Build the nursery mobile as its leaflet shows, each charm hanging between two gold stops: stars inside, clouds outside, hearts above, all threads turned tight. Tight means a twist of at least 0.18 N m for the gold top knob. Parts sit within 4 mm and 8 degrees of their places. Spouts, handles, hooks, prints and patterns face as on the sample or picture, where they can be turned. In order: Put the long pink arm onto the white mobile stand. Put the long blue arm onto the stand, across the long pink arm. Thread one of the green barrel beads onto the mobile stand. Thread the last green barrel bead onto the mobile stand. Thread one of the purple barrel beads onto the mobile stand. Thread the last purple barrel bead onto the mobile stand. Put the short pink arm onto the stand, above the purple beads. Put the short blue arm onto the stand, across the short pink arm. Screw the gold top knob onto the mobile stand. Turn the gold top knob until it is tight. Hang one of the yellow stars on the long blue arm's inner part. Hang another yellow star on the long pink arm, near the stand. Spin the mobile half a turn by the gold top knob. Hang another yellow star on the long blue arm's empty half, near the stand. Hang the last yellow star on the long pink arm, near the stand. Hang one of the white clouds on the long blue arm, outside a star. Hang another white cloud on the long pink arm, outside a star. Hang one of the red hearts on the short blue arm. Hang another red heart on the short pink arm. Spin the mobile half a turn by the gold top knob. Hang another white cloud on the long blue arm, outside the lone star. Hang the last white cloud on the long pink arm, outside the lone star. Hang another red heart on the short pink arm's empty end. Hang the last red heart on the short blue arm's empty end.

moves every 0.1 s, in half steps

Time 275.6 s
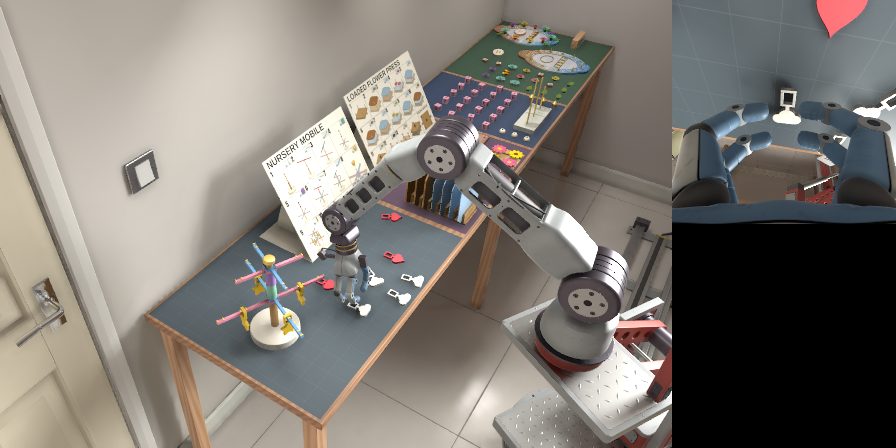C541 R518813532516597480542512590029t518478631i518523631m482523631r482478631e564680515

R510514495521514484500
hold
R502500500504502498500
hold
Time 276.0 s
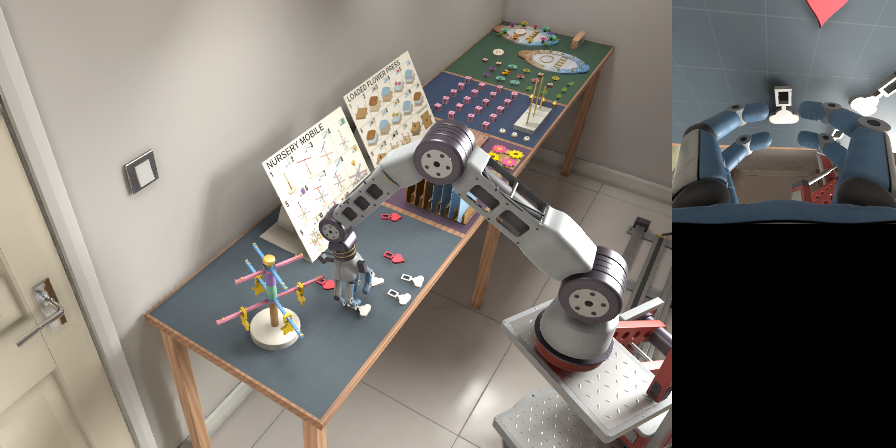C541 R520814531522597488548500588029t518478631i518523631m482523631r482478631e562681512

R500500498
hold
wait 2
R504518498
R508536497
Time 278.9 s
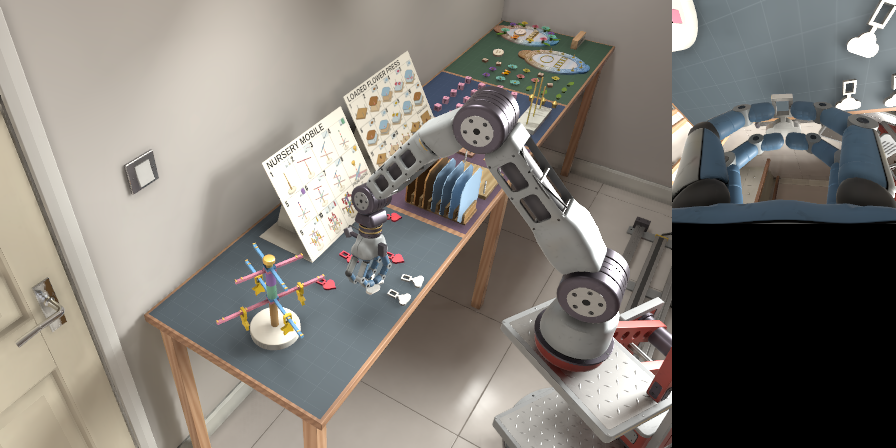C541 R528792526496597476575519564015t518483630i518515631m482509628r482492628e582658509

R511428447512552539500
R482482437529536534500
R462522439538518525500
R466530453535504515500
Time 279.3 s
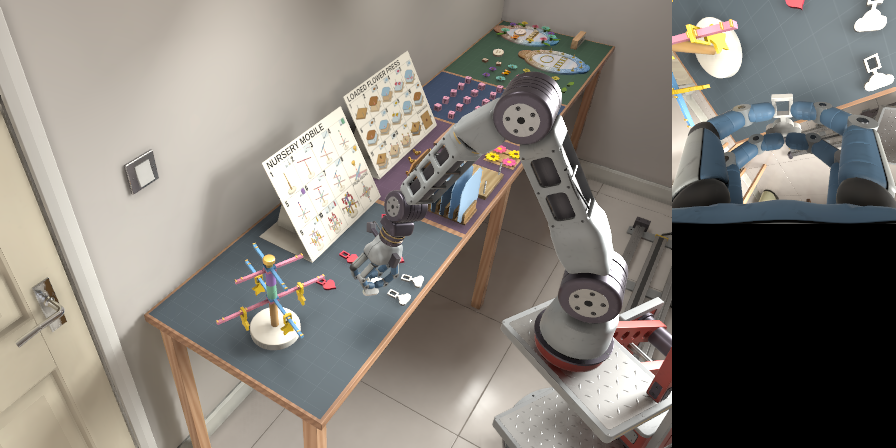C541 R525785515468595496584530546015t518483630i518515631m482509628r482492628e593647495

R471526464531496509500
R469526465529492509500
R468524459531492509500
R468524457531490507500
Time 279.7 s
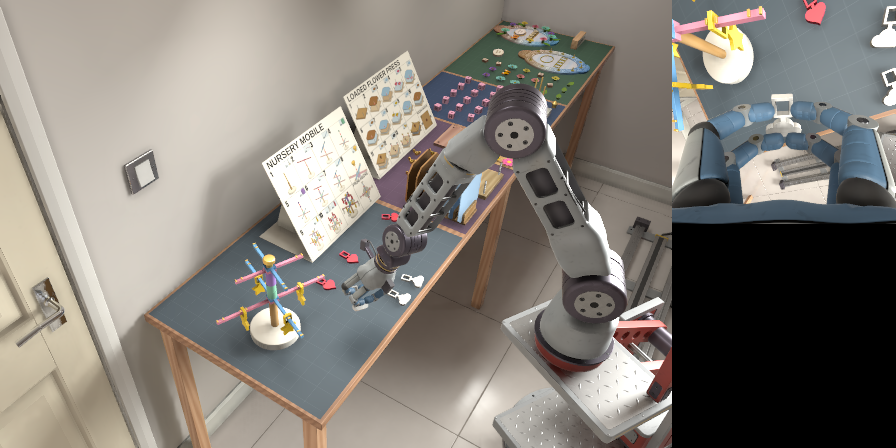C541 R519791508462591515580524555015t518483630i518515631m482509628r482492628e586649488

R463522443539484511500
R449524422552478517500
R440516395564474524500
R439504381569476532500
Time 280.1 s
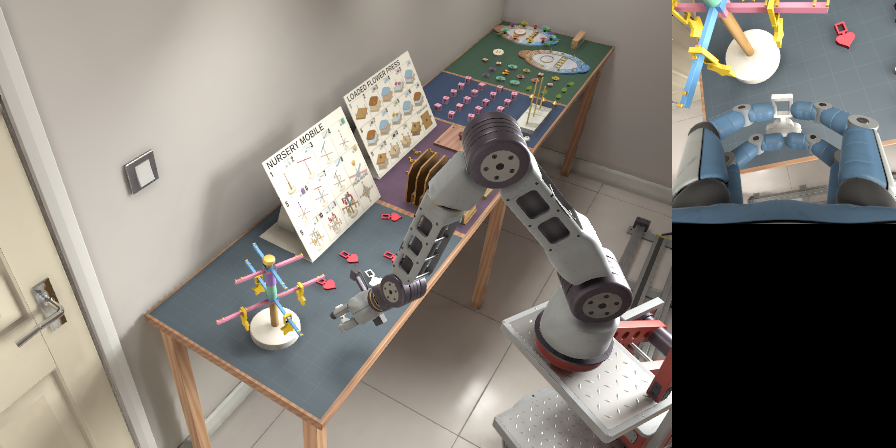C541 R510795494449577538569511572015t518483630i518515631m482509628r482492628e574657471

R439492379570486538500t500504498i500493496
R438488385566502542500
R444494409554520539500
R455510444533536531500
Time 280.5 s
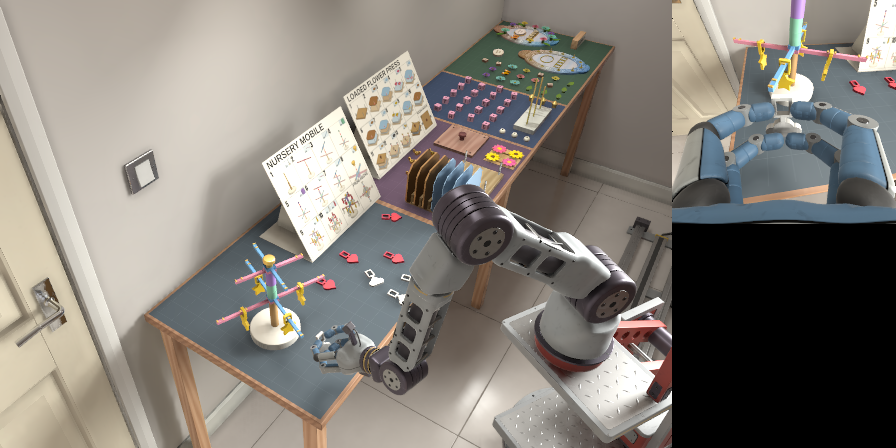C541 R497792472433538564568495574015t518483631i518514631m482509628r482492628e562676441

R466522477516540523500
R474526496507536515500
R479520510503524510500
R480510522
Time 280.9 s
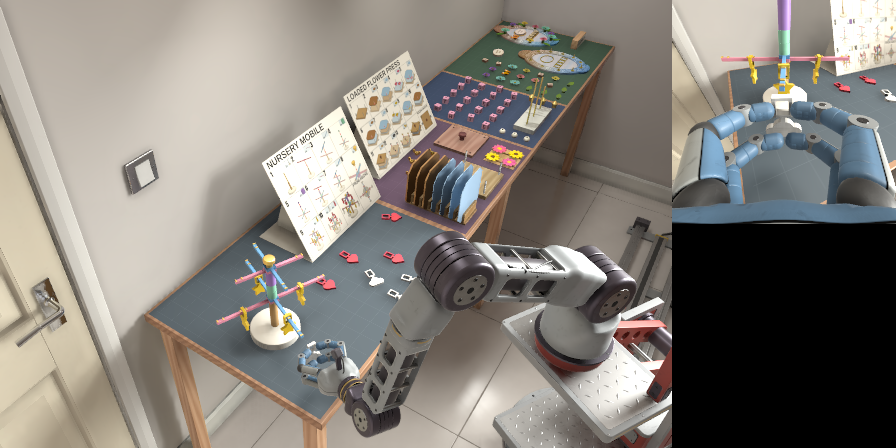C541 R492796470447525581584499555015t518483631i518514631m482509628r482492628e555691433

R484502522500502502500
R491500513
R498500502
hold
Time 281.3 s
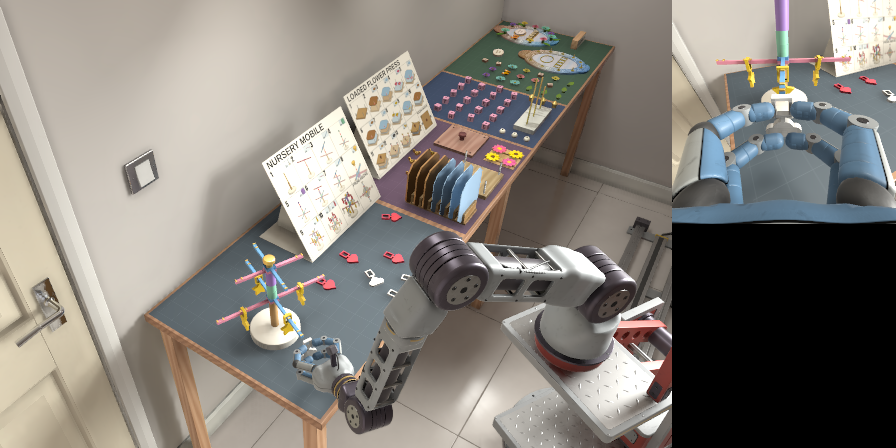C541 R490796473448525582584500554015t518483631i518514631m482509628r482492628e554692435

hold
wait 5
R495500509
R487500517498502498500
R482500528
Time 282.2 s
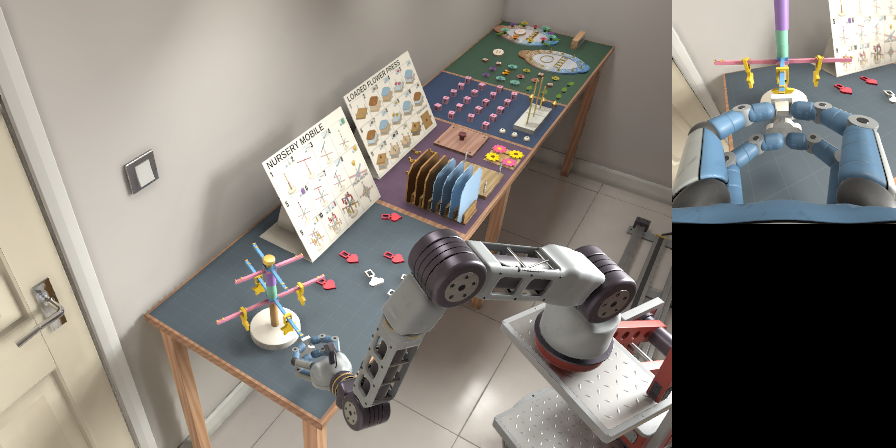C541 R489796475448525582584499554015t518483631i518514631m482509628r482492628e554692437

R481498530
R484500527
R488500519
R495504510
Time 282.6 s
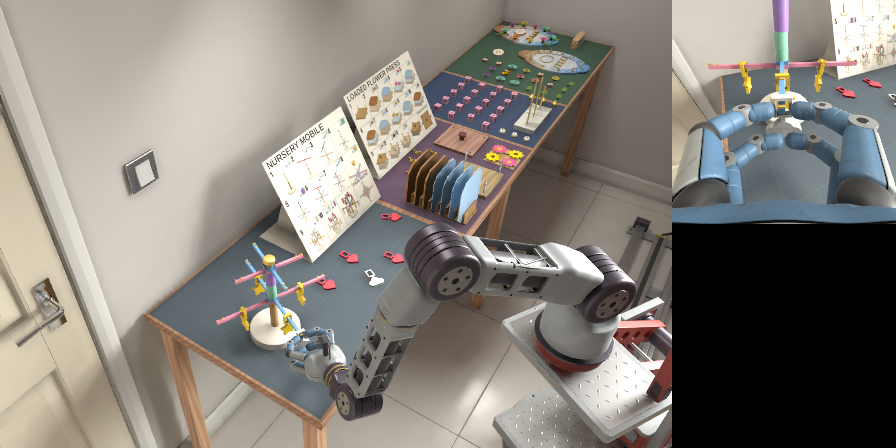C541 R485796480449526582585499553015t518483631i518514631m482509628r482492628e552692441

R498506502
R500508498
R500508498
hold
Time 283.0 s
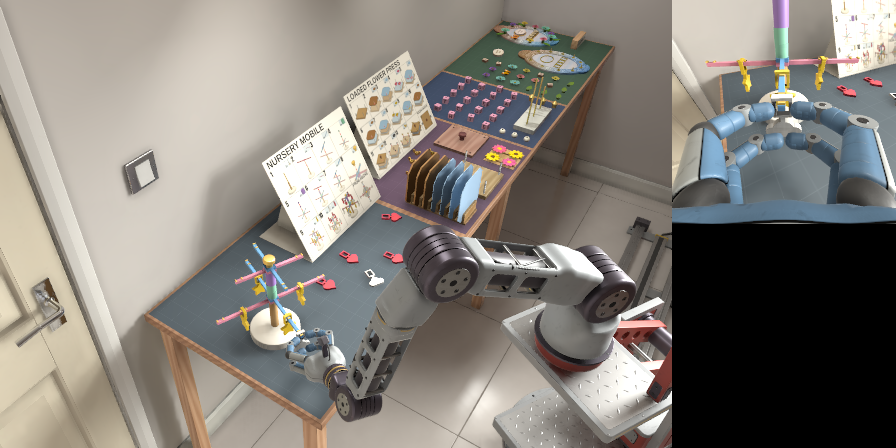C541 R486798480449526582585499553015t518483631i518514631m482509628r482492628e551693441

R500502500
hold
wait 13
Rt500502499i500497498
Rt500500499i500499500
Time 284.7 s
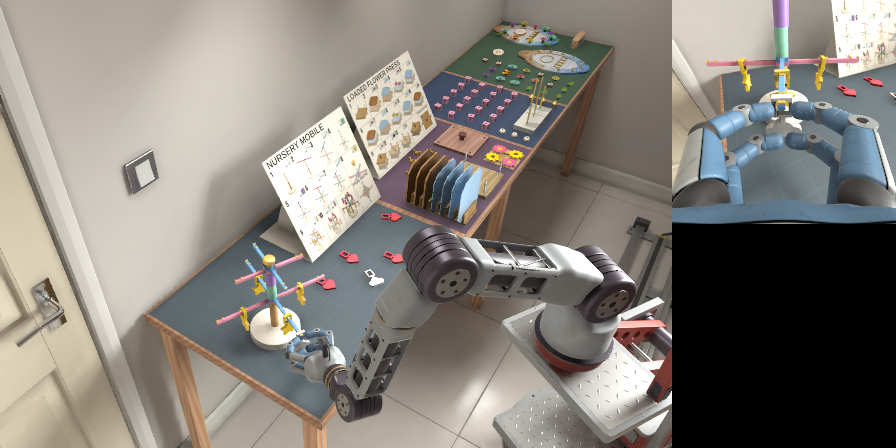C541 R485798480449526582585499553015t518483631i518514631m482509628r482492628e551693441

Rt500499500i500501500m500501500r500499500
hold
Rt500498500i500502500m500502500r500498500
Rt500496500i500505500m500508501r500492501
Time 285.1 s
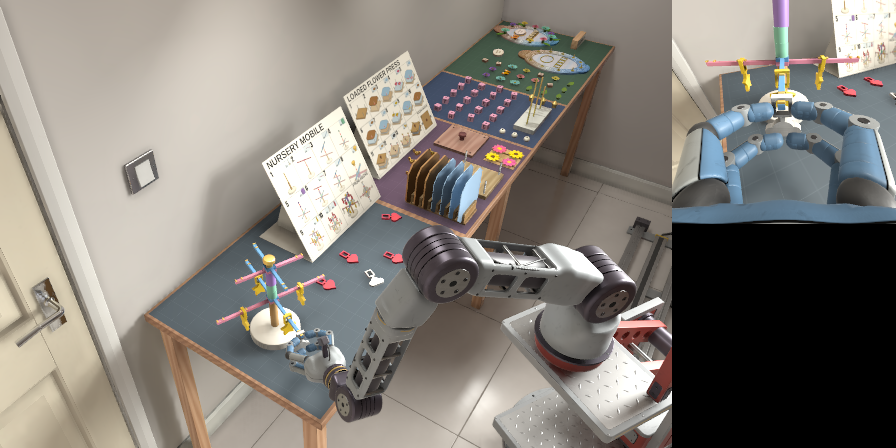C541 R485798480449526582585499553017t518482631i518515631m482510628r482491628e551693441

Rt500494500i500508500m500512502r500488502
Rt500496500i500506500r500489502
hold
Rm500503501
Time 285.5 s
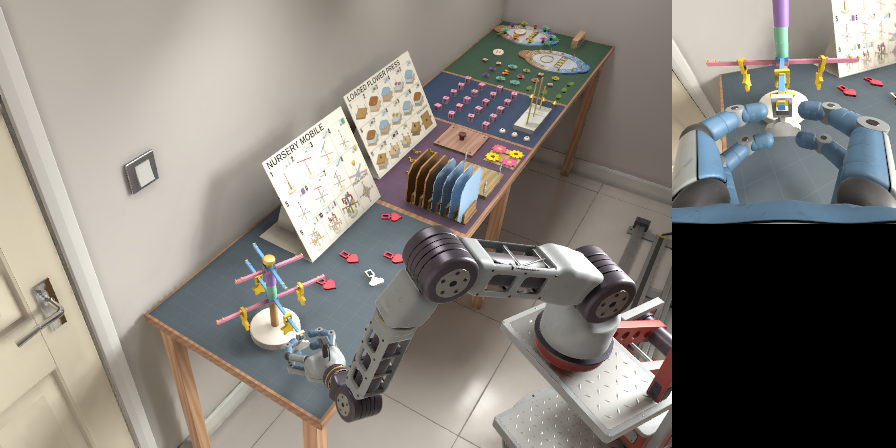C541 R485798480449526582585499553029t518477631i518522631m482521630r482479630e551693441

Rr500498501
Rt500501500
R505498490
R517494470
R527484463498492496500
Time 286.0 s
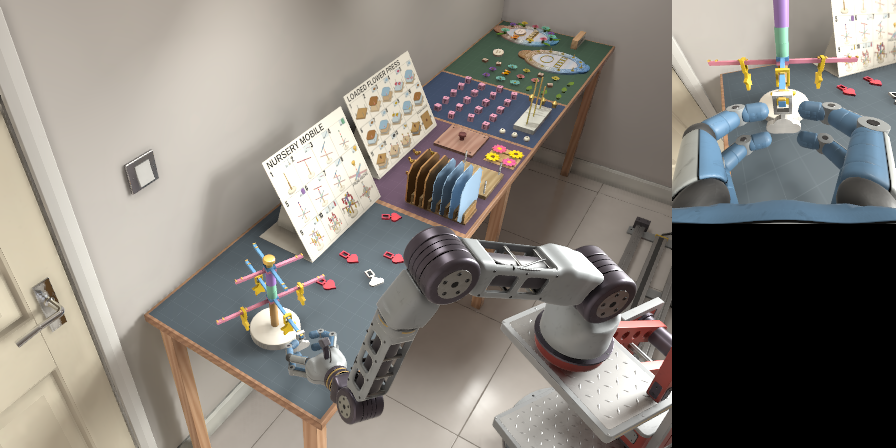C541 R487797478448526582584499554029t518478631i518522631m482522630r482478631e552693439

R530470473491478491500
R536462495482464482500
R548466516475452470500
R565488526466450461500
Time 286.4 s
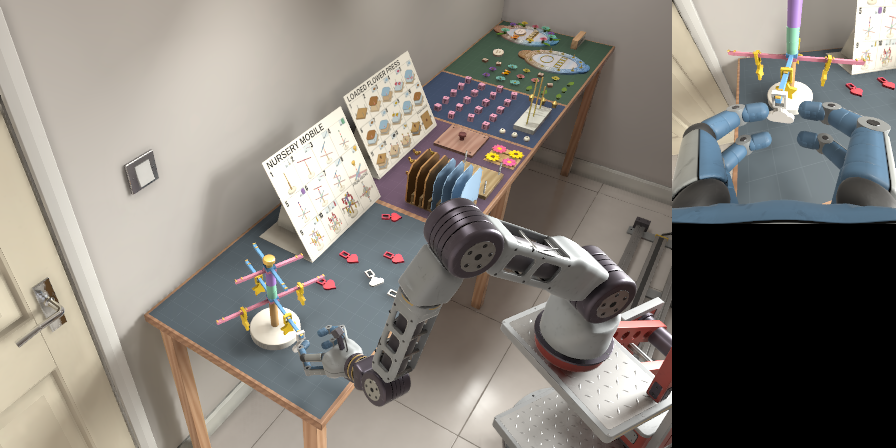C541 R494792475436541565570497571028t518478631i518522631m482522630r482478631e561675444

R579516525456456454500
R582544517447468446500
R577560513443480443500
R563562512445492445500
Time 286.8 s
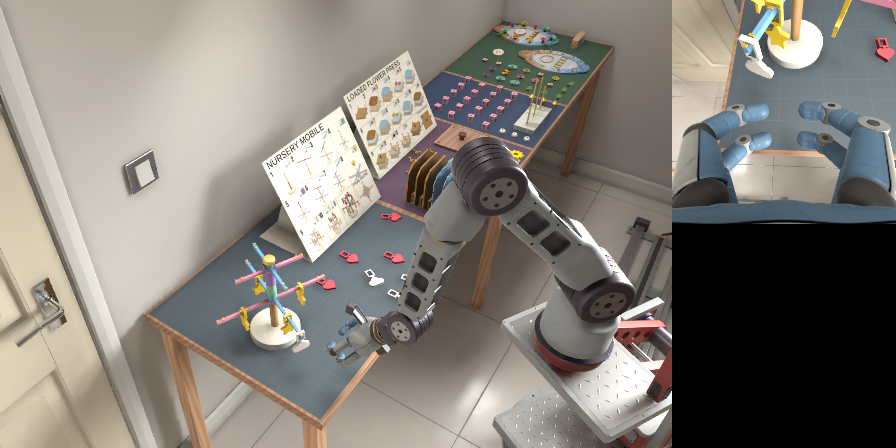C541 R510799478445578529551503586028t518478631i518522631m482522630r482478631e572659463

R547550514449500450500
R531534513458506460500
R519522510465506469500
R513516509472506474500
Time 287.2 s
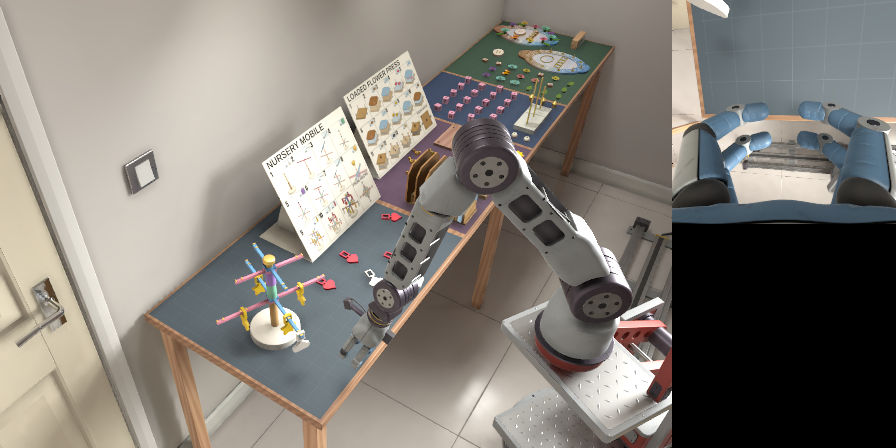C541 R519807479471596504555513583028t518478631i518522631m482522630r482478631e571659476

R516512519471508470500
R523510528469508465500
R535500555464510457500
R547490580462508453500
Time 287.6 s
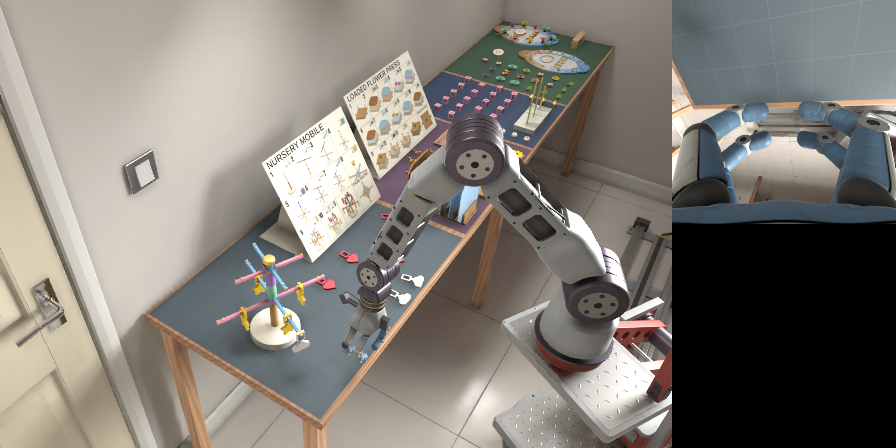C541 R524809484494598484563517576028t518478631i518522631m482522630r482478631e569662487

R558486605468506457500
R558492615481502464500
R553502622494496476500
R547512622505492488500
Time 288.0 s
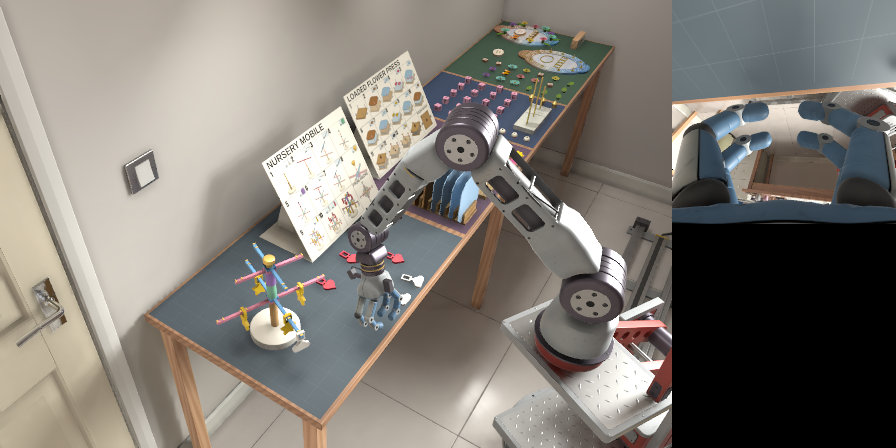C541 R536807507517593469568512572028t518478631i518522631m482522630r482478631e570667506

R543520621512488495500
R539524617516486501500
R536524607516486503500
R532520591516486503500
